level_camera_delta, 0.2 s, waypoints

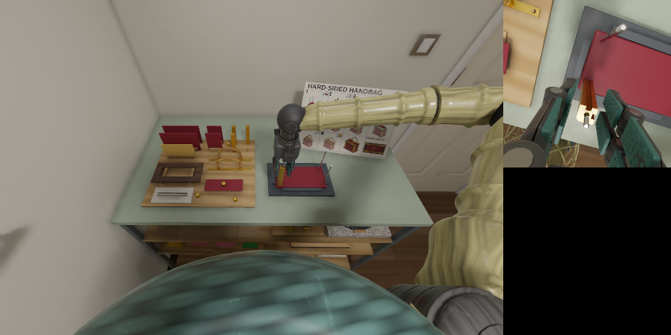R 115 604 483, 0 100 0, 100 0 2, 35. Base. Head -10 51. Camera 730, 0 78 63, 100 0 0

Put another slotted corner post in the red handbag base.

R500500500500500500501 B500500500
